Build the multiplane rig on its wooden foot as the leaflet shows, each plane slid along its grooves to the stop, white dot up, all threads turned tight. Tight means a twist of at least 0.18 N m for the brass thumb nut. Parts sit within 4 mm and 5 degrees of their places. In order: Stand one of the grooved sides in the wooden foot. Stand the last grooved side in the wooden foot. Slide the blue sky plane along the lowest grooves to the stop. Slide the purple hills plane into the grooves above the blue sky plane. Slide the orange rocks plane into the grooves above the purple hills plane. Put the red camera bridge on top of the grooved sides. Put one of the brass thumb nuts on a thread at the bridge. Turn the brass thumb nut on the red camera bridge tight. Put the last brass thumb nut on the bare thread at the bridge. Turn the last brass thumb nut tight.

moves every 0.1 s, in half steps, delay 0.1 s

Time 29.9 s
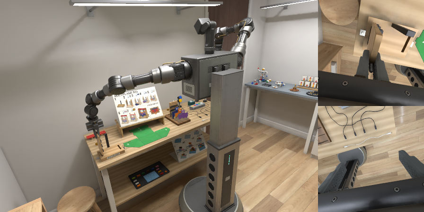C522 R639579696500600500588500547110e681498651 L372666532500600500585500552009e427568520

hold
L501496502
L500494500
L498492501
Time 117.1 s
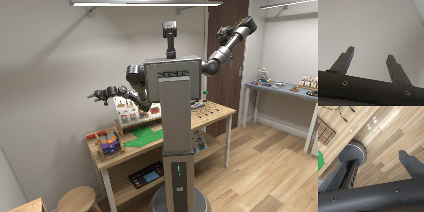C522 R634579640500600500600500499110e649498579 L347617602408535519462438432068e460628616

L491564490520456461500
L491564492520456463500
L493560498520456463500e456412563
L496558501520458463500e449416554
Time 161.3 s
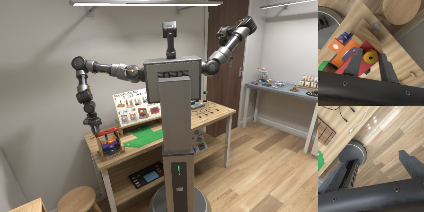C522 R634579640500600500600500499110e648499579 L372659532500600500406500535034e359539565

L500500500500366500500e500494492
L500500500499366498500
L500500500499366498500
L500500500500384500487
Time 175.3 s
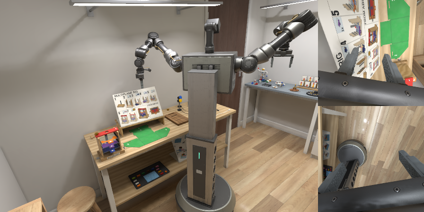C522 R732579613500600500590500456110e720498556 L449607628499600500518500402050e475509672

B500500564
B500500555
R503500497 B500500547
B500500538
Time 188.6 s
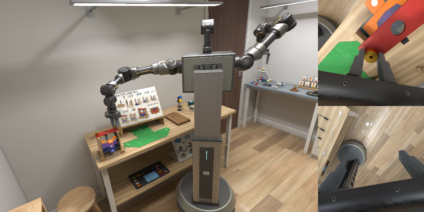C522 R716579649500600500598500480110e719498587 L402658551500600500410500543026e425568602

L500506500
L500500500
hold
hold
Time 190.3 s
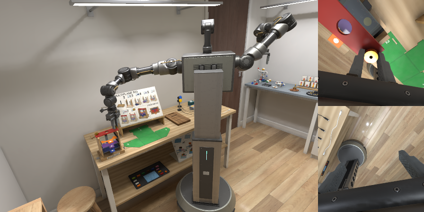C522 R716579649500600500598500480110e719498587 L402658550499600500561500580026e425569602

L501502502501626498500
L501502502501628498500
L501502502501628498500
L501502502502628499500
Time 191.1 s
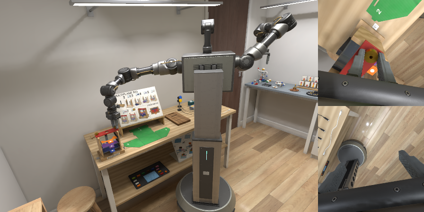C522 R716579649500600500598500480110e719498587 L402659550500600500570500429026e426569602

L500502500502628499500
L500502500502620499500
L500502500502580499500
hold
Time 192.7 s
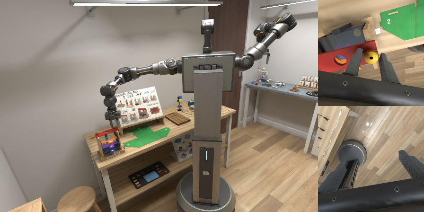C522 R716579649500600500598500480110e719498587 L402659551500600500596500529035e425569602

L500500500498368501500
L500500500498368501500
L500500500498368501500
L500500500500366500500
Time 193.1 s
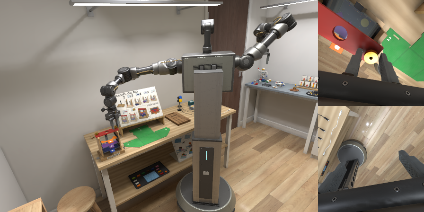C522 R716579649500600500598500480110e719498587 L402659551500600500538500592035e425568602

L500500500500366500500
L501500498500366500500
L500500500498368501500
L500500500498368501500
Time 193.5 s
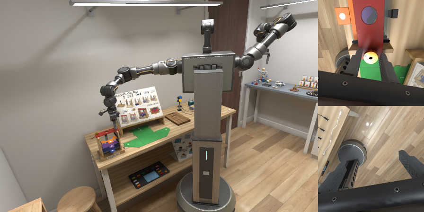C522 R716579649500600500598500480110e719498587 L402659550500600500451500587035e425568602

L500498500498368501500
L502500499500366500500e502508499
L500500500500366500500
L500502500500368500500
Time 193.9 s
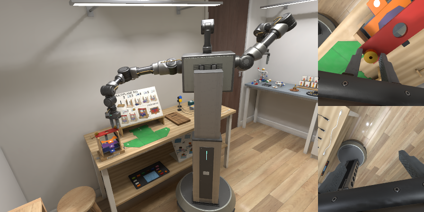C522 R716579649500600500598500480110e719498587 L402659551500600500401500517035e425568602

L498500499498368501500
L500500500500382500487
L501498502500466500500
L502500499500560500500
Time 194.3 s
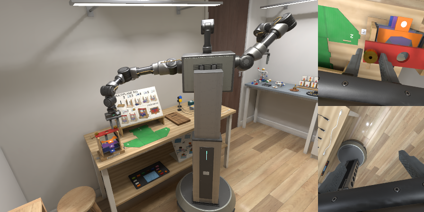C522 R716579649500600500598500480110e719498587 L402659550500600500414500450029e425568602

L500500500500618500500
L500500500502634499500
L500500500502634499493
L500500500500634500504
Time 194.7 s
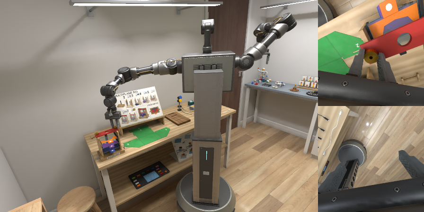C522 R716579649500600500598500480110e719498587 L402659550500600500405500532027e425568601

L500500500500634500500
L500500500500634500500
L500500500502634499500
L500500500502634499500
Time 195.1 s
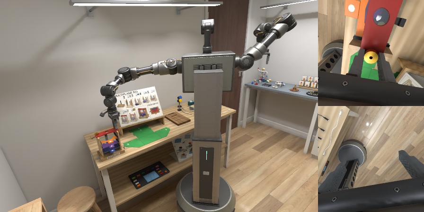C522 R716579649500600500598500480110e719498587 L402659550500600500466500594027e425568602

L500500500500634500500
L500500500500634500500
L500500500502632499500
L500500500502634499500
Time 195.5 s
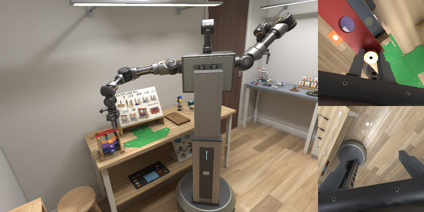C522 R716579649500600500598500480110e719498587 L402659550500600500553500585027e425569602

L501500502502632499500
L501500502502632499500
L501500502502632499500
L500500500502634499500
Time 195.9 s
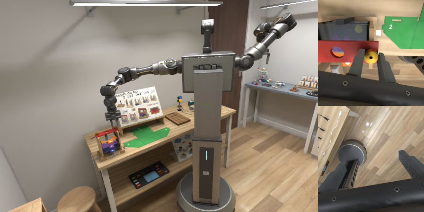C522 R716579649500600500598500480110e719498587 L402659550500600500599500512027e425569602

L500500500502634499500
L500500500500634500500
L501500502500634500500
L501500502500632500500
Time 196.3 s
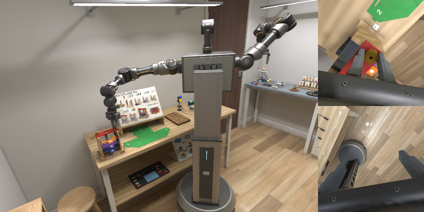C522 R716579649500600500598500480110e719498587 L402659550500600500578500438027e426569602

L500500500502632499500
L500500500501626498500e502512499
L500500500500586500500
L501500502500538500500
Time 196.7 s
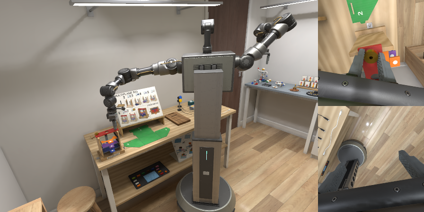C522 R716579649500600500598500480110e719498587 L402659550500600500500500400027e426571602

hold
hold
L500500500500450500510
L500500500500400500508
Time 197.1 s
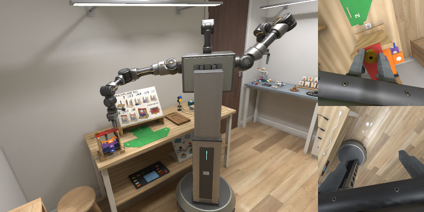C522 R716579649500600500598500480110e719498587 L402659551500600500506500400031e426571602

L500500500500370500500
L500500500500368500500
L500498500498366501500
L500500500498366501500
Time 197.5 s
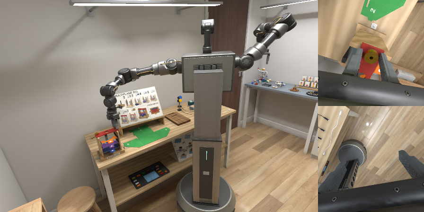C522 R716579649500600500598500480110e719498587 L402659551500600500581500441035e426570602

L500498500500366500500
L500500500500366500500
L500500500500368500500
L500500500498366501500
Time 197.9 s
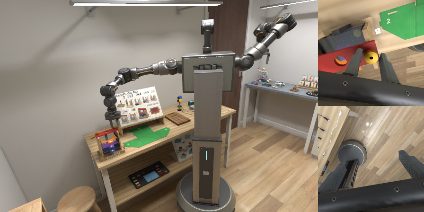C522 R716579649500600500598500480110e719498587 L402659551500600500596500527035e426569602

L502500499498368501500
L500498500498368501500
L500500500500368500500
L500500500500366500500
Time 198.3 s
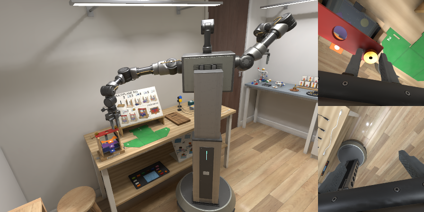C522 R716579649500600500598500480110e719498587 L402659551500600500539500592035e425568602

L501500498500368500500
L499500498498366501500
L500498500498366501500
L501498502498366501500
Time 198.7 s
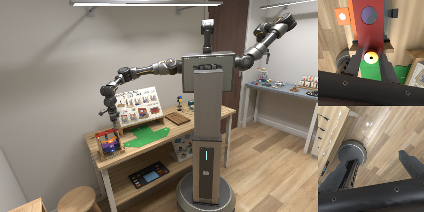C522 R716579649500600500598500480110e719498587 L402659550500600500453500588035e425568602

L500500500500366500500
L500500500500368500500
L499500498500366500500
L500500500500366500500
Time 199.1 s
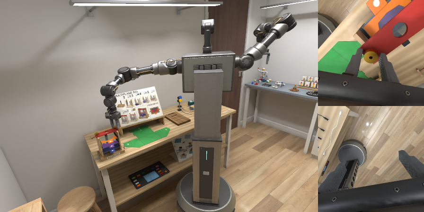C522 R716579649500600500598500480110e719498587 L402659551500600500402500518035e425568602

L500500500498366499500
L500500500498382499487
L500500500500468500500
L500498500500560500500
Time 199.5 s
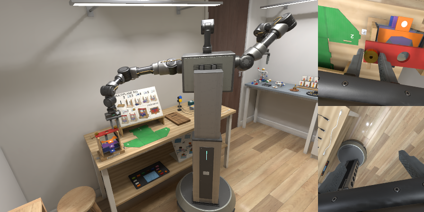C522 R716579649500600500598500480110e719498587 L402659551500600500412500452027e425567601

L500500500502618499500
L500500500502632499500
L502500499502634499493
L502500499500632500504
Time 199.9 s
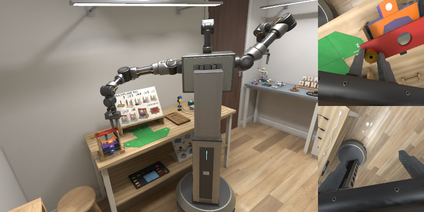C522 R716579649500600500598500480110e719498587 L402659551500600500402500522027e425568601

L500500500500632500500
L500500500502634499500
L500500500502634499500
L500500500502634499500
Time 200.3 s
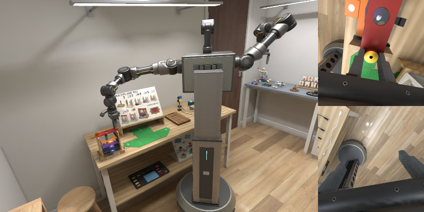C522 R716579649500600500598500480110e719498587 L402659550500600500467500594027e425568602

L500500500502634499500
L498500501502634499500e502512499
L500500500502632499500
L501500502502634499500
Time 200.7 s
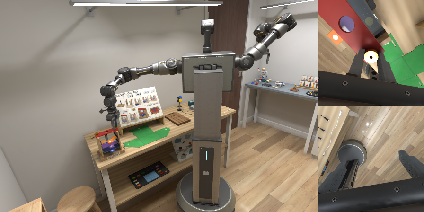C522 R716579649500600500598500480110e719498587 L402659550500600500543500590027e425568602

L501500502502634499500
L501500502502634499500
L501500502502634499500
L501500502502634499500
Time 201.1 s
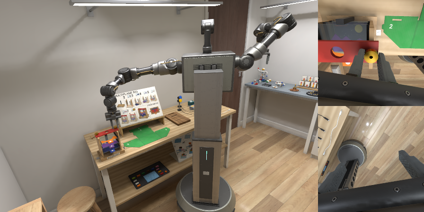C522 R716579649500600500598500480110e719498587 L402659550500600499597501522027e426569602

L501500502502632499500
L501500502502632499500
L501500502501634498500
L501500502501634498500
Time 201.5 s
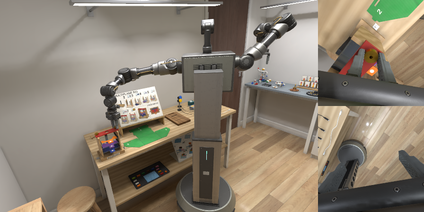C522 R716579649500600500598500480110e719498587 L402659550500600500571500430027e426570602

L501500502502634499500
L502500501502624499500
L500500500500584500500
L500500500500536500500
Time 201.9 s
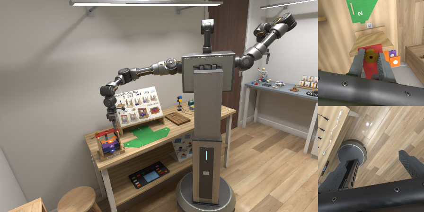C522 R716579649500600500598500480110e719498587 L402659551500600500500500400027e426570602

L500500500500508500500
hold
hold
L500500500500450500510
L500500500500400500508
